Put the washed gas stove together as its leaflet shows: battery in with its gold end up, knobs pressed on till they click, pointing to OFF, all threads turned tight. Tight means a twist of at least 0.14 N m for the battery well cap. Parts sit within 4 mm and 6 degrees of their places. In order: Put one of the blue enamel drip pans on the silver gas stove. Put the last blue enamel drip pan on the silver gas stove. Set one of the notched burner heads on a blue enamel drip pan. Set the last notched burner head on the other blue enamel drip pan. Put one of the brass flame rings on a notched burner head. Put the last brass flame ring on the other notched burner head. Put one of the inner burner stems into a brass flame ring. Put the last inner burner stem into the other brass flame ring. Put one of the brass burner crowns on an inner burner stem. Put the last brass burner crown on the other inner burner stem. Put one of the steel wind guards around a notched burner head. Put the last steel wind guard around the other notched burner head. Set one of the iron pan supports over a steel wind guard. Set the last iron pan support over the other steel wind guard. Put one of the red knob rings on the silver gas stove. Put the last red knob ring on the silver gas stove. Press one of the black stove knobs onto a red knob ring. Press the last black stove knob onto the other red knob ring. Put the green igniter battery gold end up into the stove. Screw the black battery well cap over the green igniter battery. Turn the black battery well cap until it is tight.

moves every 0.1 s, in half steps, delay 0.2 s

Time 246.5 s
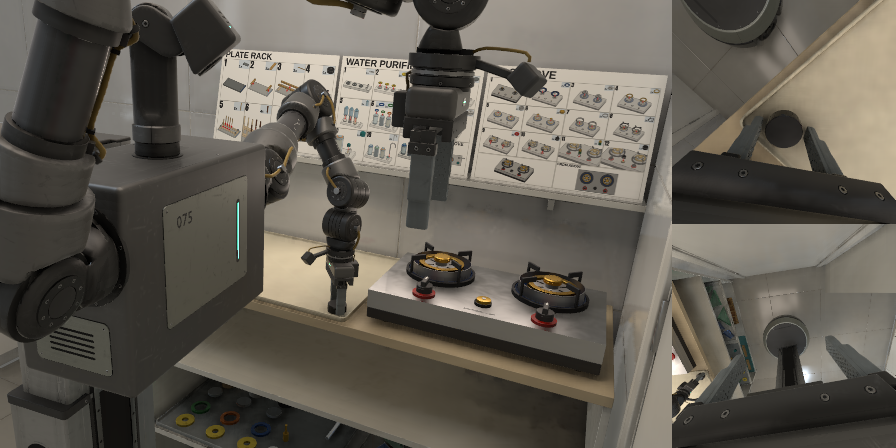C518 R529545395500600500467500406110e456476378 L510659568500600500479500598058e486539595

L499498498500500500490
L500484500500500500490
L505462501
L520434507
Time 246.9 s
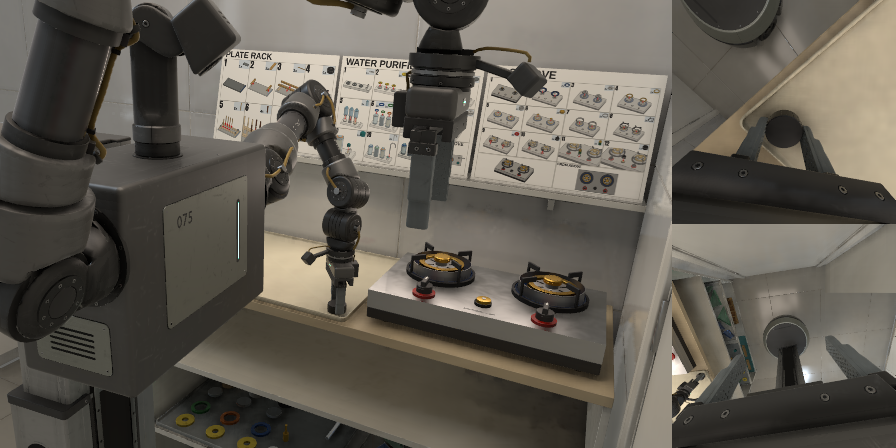C518 R529545395500600500467500406110e456476378 L510659568500600500479500598046e486539595

L537412511
L556400516
L571404518
L587414518
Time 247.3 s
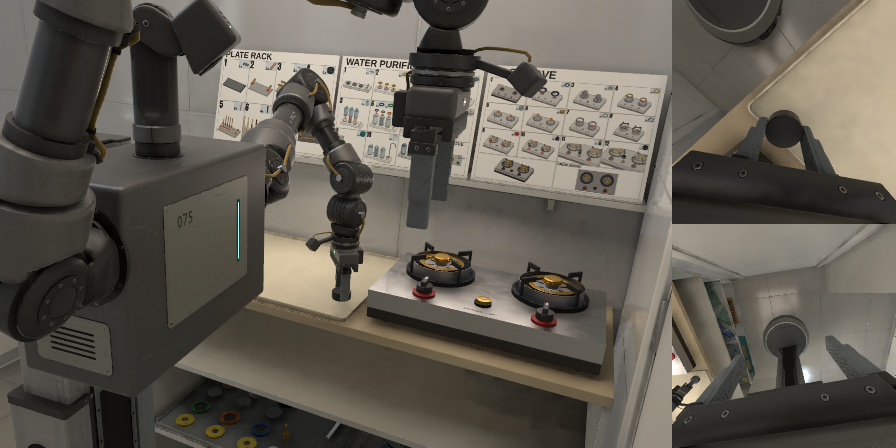C518 R529545395500600500467500406110e456476378 L514648569500600500479500598046e482531593

L599424518
L605432512
L609438507
L613446498
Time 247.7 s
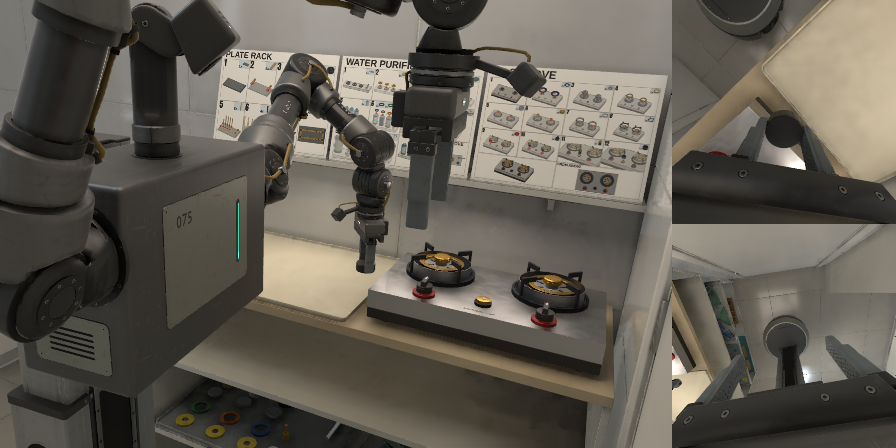C518 R529545395500600500467500406110e456476378 L529631572500600500479500598046e483524590

L617456489
L618474476
L615490467e602502453
L613498451
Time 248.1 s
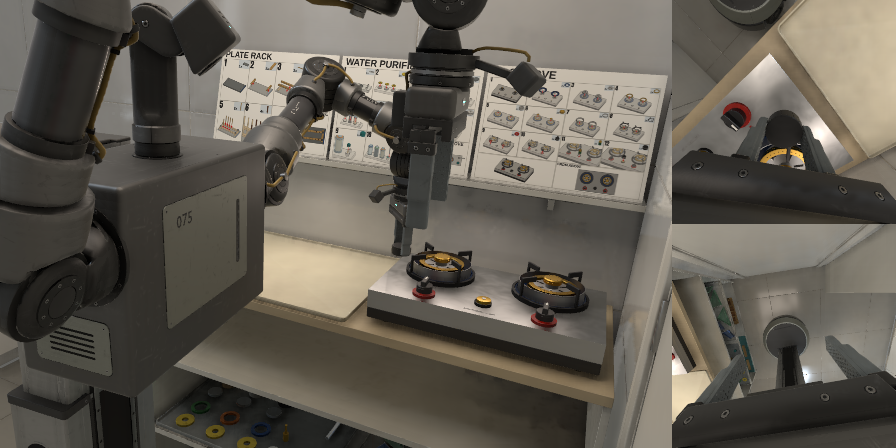C518 R529545395500600500467500406110e456476378 L550620573500600500479500598046e496525587

L610500439
L602502425
L594508419
L582522414
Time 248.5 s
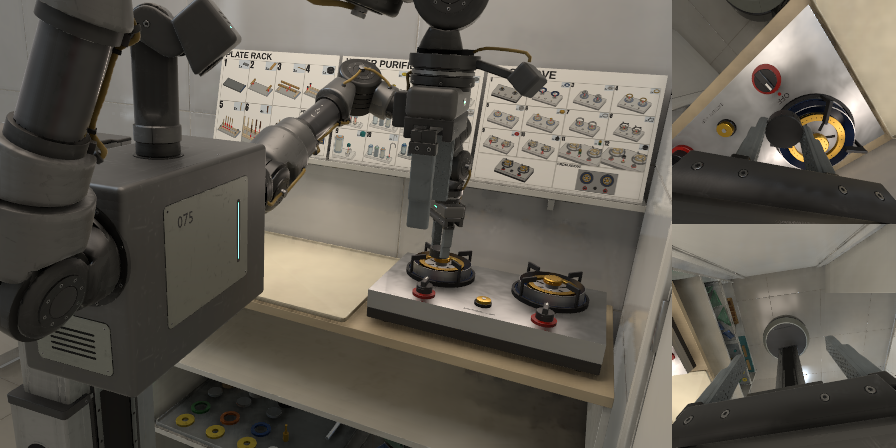C518 R529545395500600500467500406110e456476378 L572619565499600500479500598046e516525576

L569536417
L549538434
L532528456
L514514477
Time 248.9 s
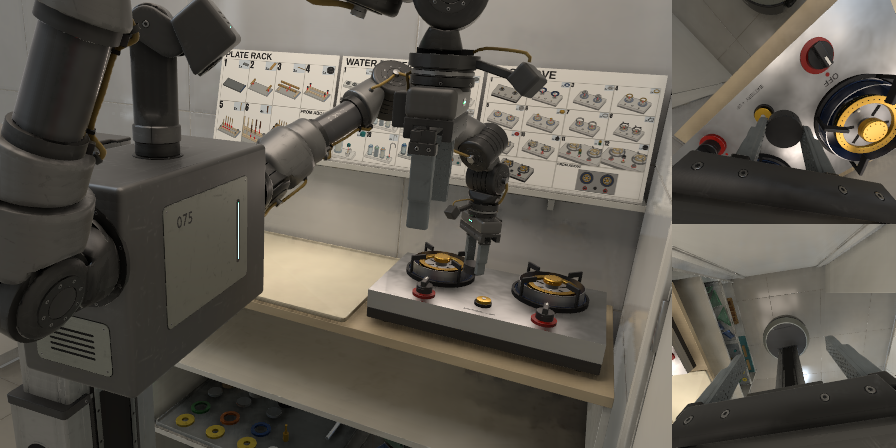C518 R529545394500600500467500406110e456476378 L589623549499600500479500598046e533525561

hold
hold
hold
hold
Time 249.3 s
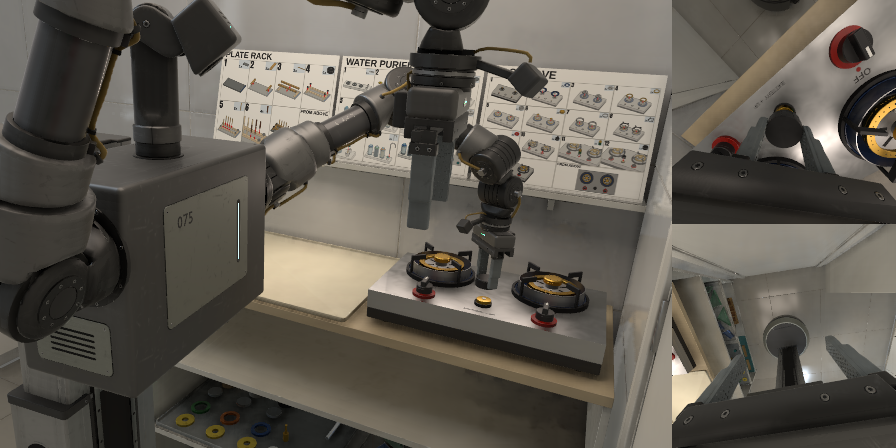C518 R529545395500600500467500406110e456476378 L593627543500600500479500598046e538528556

L501510502
L501522502
L501534502
L501536502
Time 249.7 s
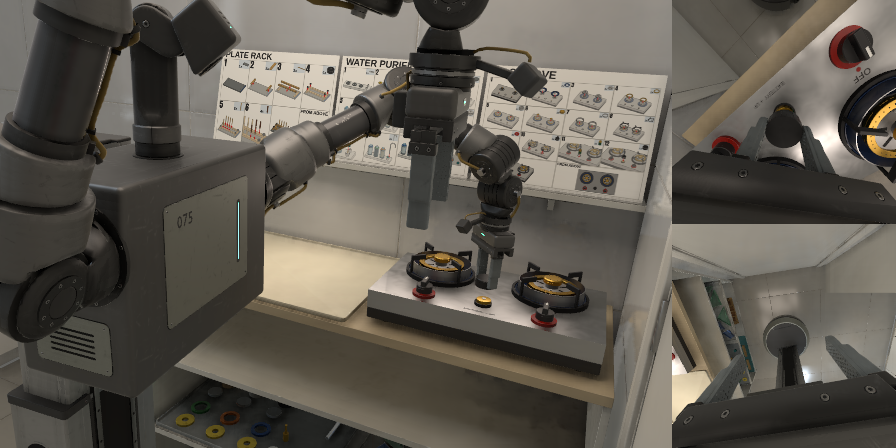C518 R529545395500600500467500406110e456476378 L593627543500600500479500598046e538528556

L500532500
L500526500
L499520498
L499516498
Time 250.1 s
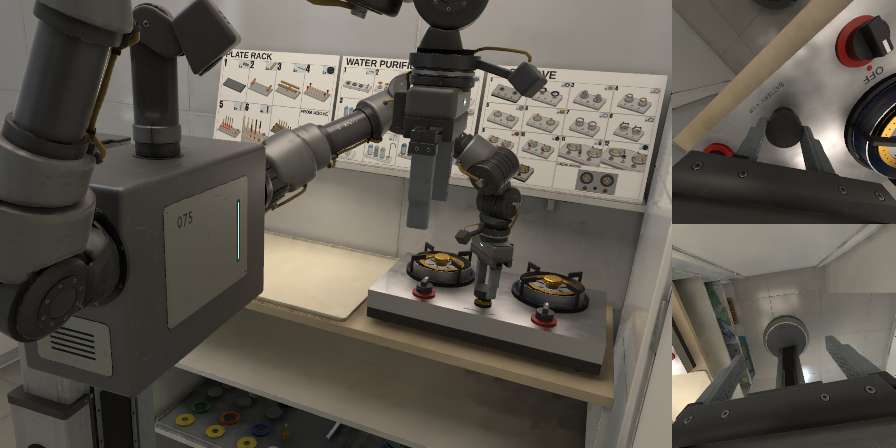C518 R529545395500600500467500406110e456476378 L593634544500600500479500598046e540532556

hold
hold
hold
L501502502500544500500
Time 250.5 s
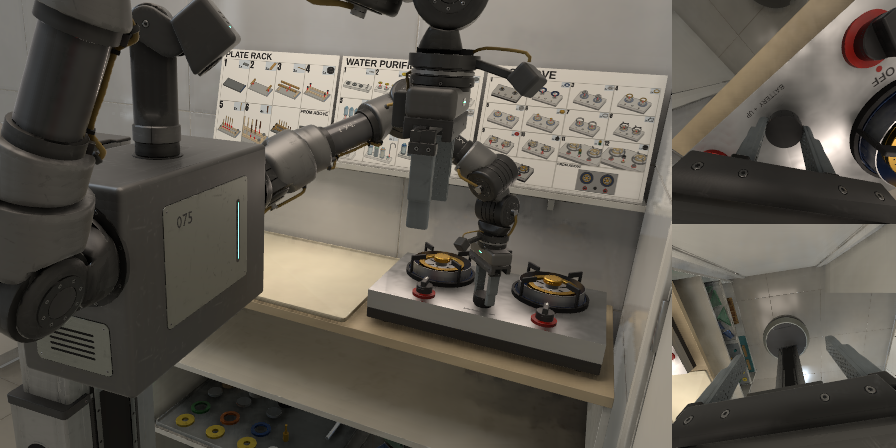C518 R529545394500600500467500406110e456476378 L593637543500600500479500598046e541534556

L501500502500590500500
L501502502502618499500
L501502502502620499500
L501502502500620500500e506474471
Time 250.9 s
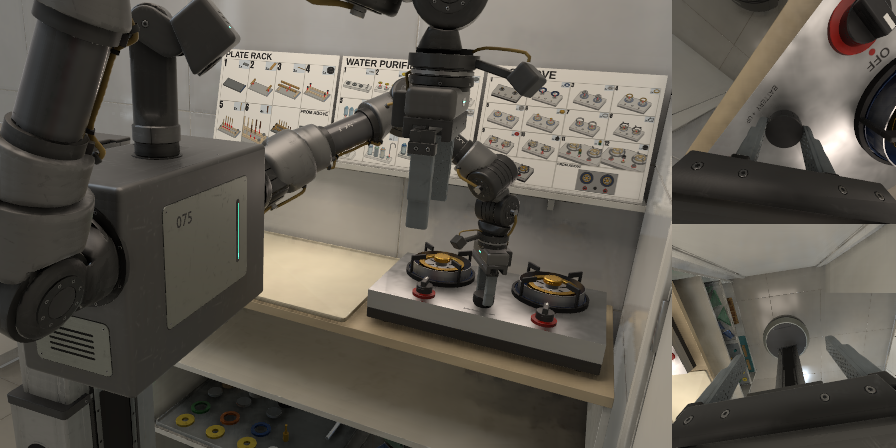C518 R528545394500600500467500406110e456476378 L593637543500600500506500600046e541532555

L501502502500622500500
L501502502502622499500
L501502502502622499500
L502502503500620500500e503492486
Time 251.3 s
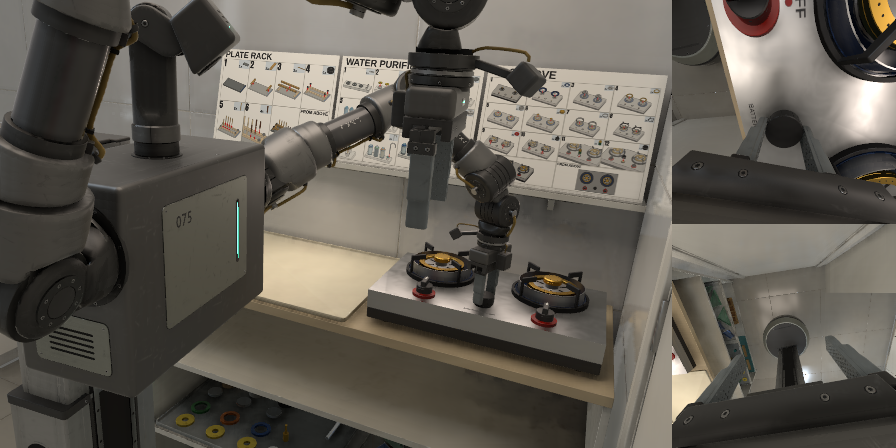C518 R528545394500600500467500406110e456476378 L593637543500600500576500565046e542528550

L502502503500622500500e501500497
L502502503500622500500e500500500
L502502503502622499500e500500500
L502502503502620499500e499502503
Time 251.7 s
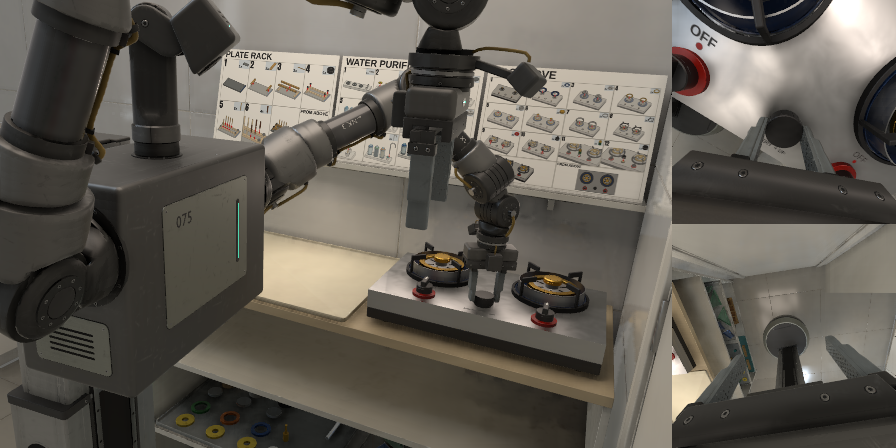C518 R529545394500600500467500406110e456476378 L593637543500600500600500490046e543526547

L502502503500618500500
L502502503500620500500e501500497
L504502502502622499500e499502503
L504502502500622500500
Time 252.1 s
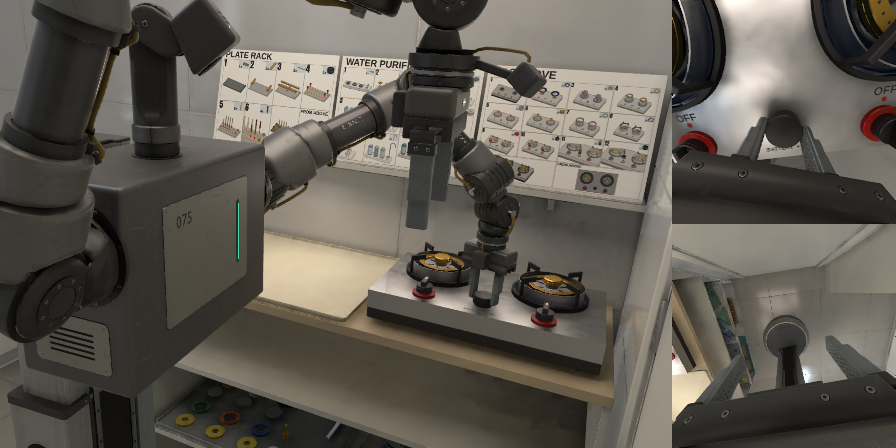C518 R529545394500600500467500406110e456476378 L593638543500600500562500421046e543526547

L504502502500620500500e500500500
L504502502500620500500e500504504
L503502501499620498500e498504508
L503502501499620498500e500500500
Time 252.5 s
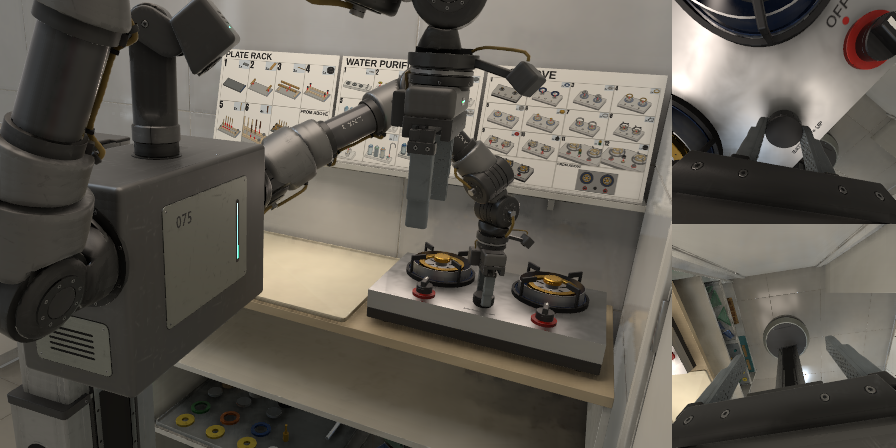C518 R528545395500600500467500406110e456476378 L593638543500600500485500401046e543526546

L503502501500622500500e500500500
L503502501500622500500e499502503
L503502501500622500500e500500500
L503502501500620500500e500500500
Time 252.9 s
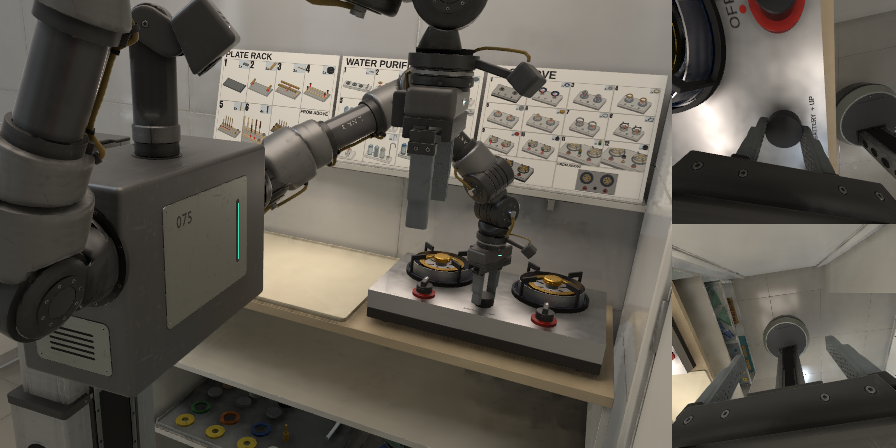C518 R529545395500600500467500406110e456476378 L593638543500600500419500442046e543526547

L503502501500620500500
L503502501500620500500
L503502501500614500500
L501500502500576500500
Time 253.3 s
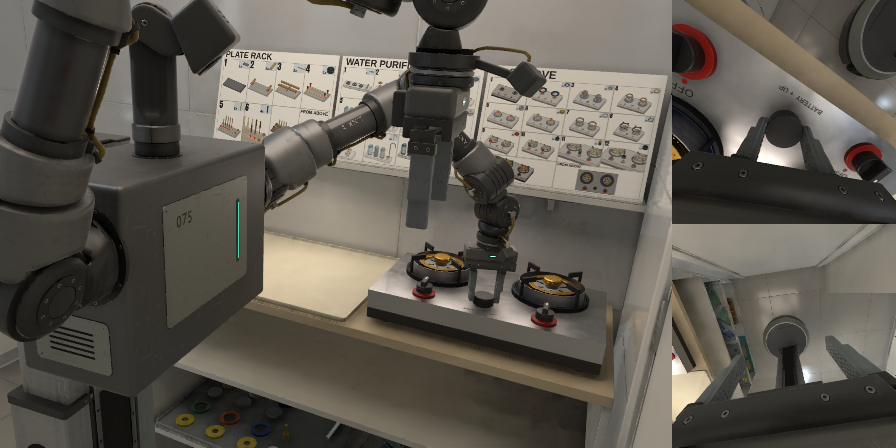C518 R529545395500600500467500406110e456475378 L593638543500600500402500518046e543526546

L501500502500534500500
hold
hold
L500500500500498500512
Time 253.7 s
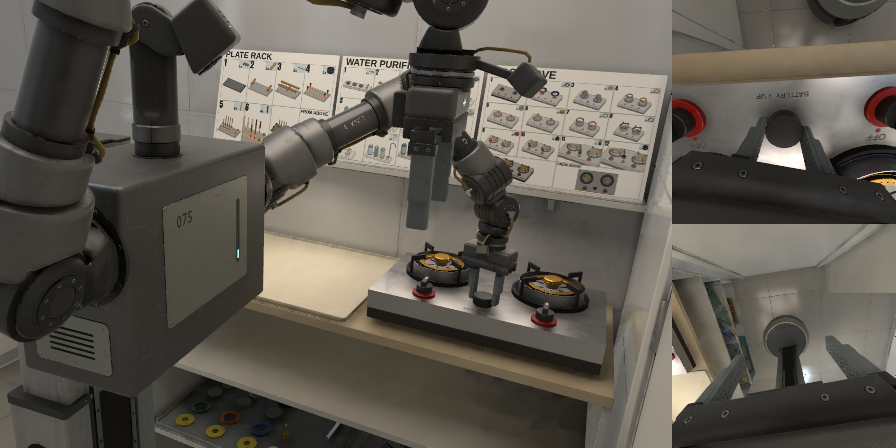C518 R529545394500600500467500406110e456475378 L593638543500600500426500567046e544523542

hold
hold
hold
L500498500500494500500
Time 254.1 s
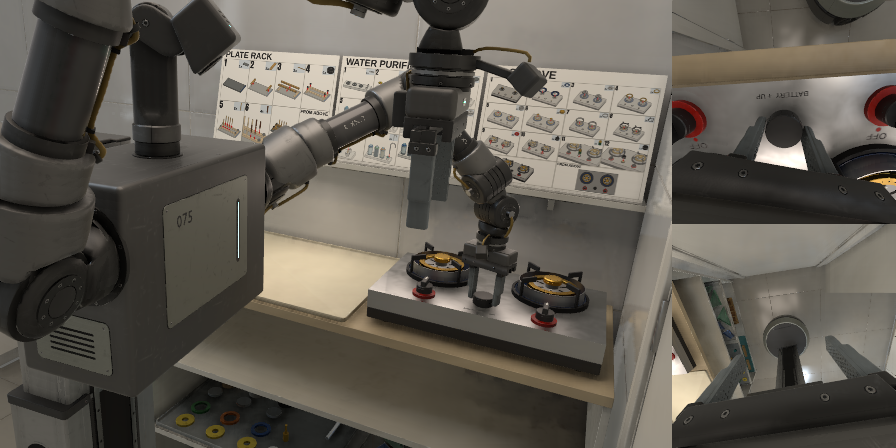C518 R529545395500600500467500406110e456475378 L593638543501600500425500567058e544523542

L500498500500458500500e496508516
L500498500500416500500
L500500500500388500500
L500500500500384500500
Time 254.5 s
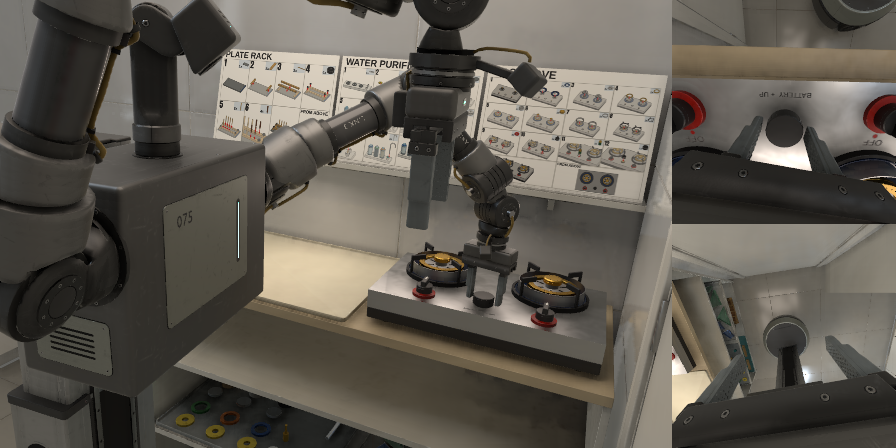C518 R529545394500600500467500406110e456476378 L593638543500600500415500553058e544524543

L500500500500384500500
L500500500500384500500
L500500500500384500500
L498500501500382500500
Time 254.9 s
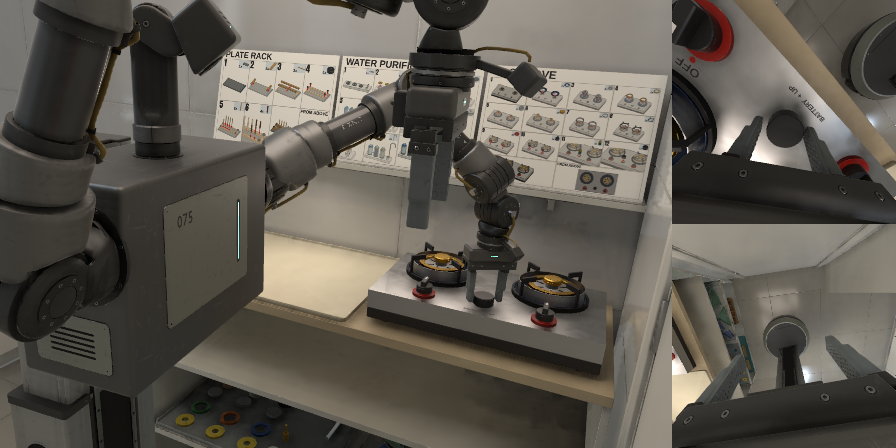C518 R529545395500600500467500406110e456476378 L593638544500600500402500479058e543527549

L499500498500382500500
L499500498500386500500e495526526
L500500500500384500500
L500500500500384500500
